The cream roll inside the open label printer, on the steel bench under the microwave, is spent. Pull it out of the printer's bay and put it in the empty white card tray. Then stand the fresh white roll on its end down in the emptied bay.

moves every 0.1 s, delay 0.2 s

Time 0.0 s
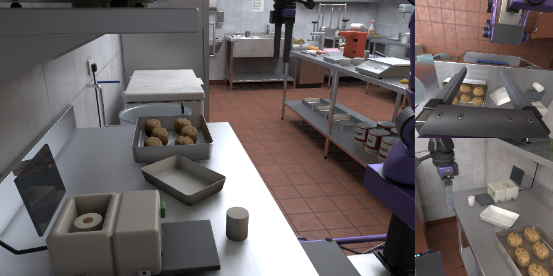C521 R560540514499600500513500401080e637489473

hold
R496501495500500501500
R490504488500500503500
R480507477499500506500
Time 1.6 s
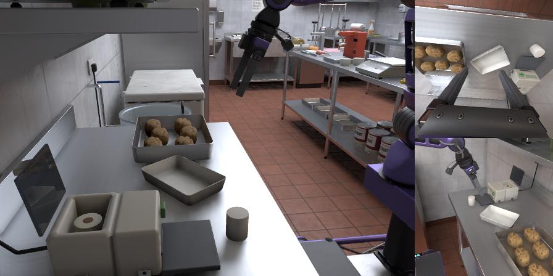C521 R515557463456590495512500401074e632490468

R464514459498500511500
R464513459498500511500
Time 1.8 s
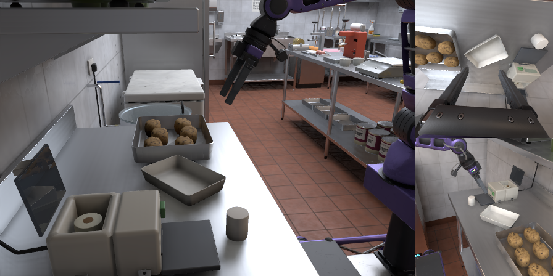C521 R508560454449586494512500401071e628491467

R465512458499500511500
R464512459499500510500
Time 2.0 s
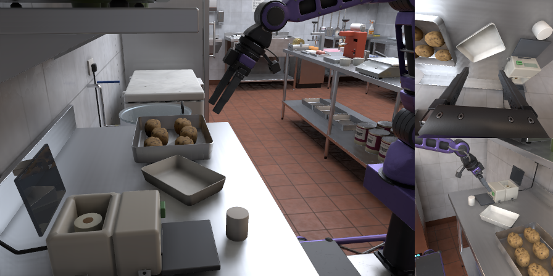C521 R502562447444583493512500401071e623492465

R464511459499500509497
R464511459499500509500
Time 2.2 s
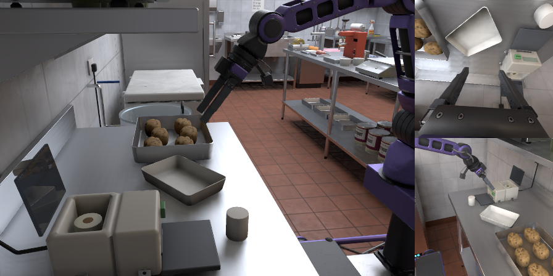C521 R494564438438578493512500401071e618494462

R464510459499500508500
R464510460499500507500
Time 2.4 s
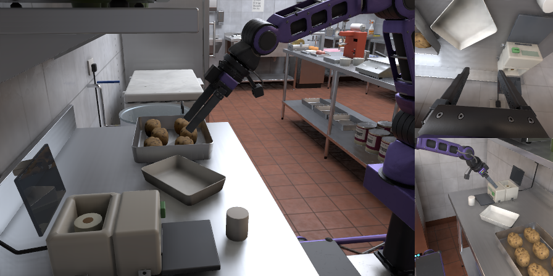C521 R485567427433574492512500401068e611497458

R464510460499500507500
R464508459500500506500
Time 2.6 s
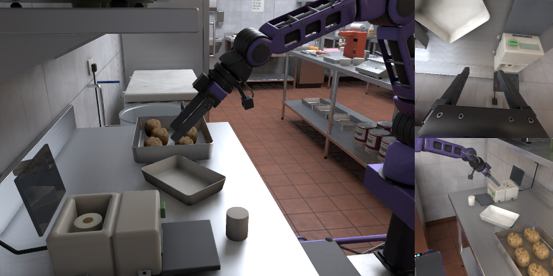C521 R479569420430571491512500401068e605502453

R465507459500500505500
R465507459500500504500
